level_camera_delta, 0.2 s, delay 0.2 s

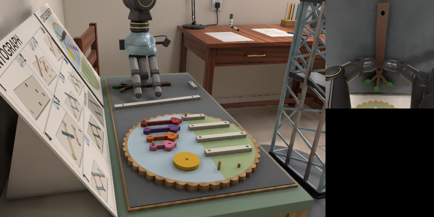R -67 345 942, 1 100 -4, 26 -4 -96, 10, tips 0 -17 158, 30 123 158, 0 16 160, -30 124 157. Camera 1123, 1 42 91, 100 -2 0

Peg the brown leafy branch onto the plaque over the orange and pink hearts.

R500500500500500500490t500502499i500494505m500495498r500493506
